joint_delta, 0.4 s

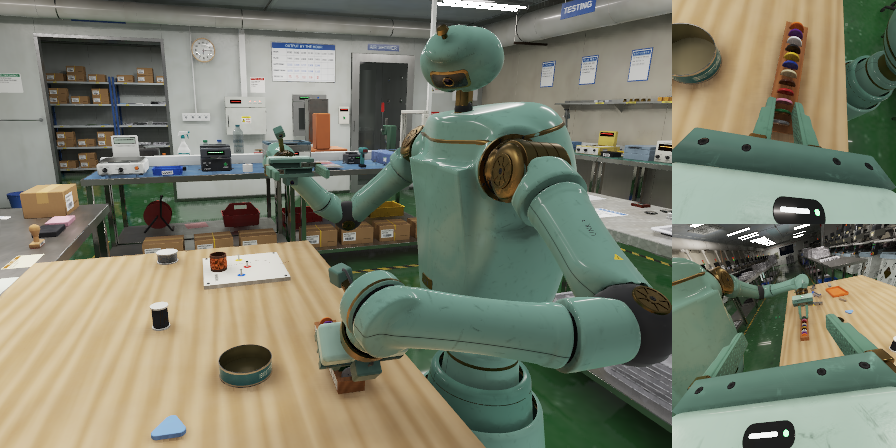R joints 45 28 -10 109 -91 101 -76, 436 -107 251, -20 98 -7, 98 20 1, 110. L joints 15 64 -2 101 -104 103 -107, 419 343 37, 3 -71 -70, -100 -5 1, 24. Torso joints 266. Camera 542 914 396, -18 -95 -25, -98 18 0

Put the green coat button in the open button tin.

L520521510516515518522496
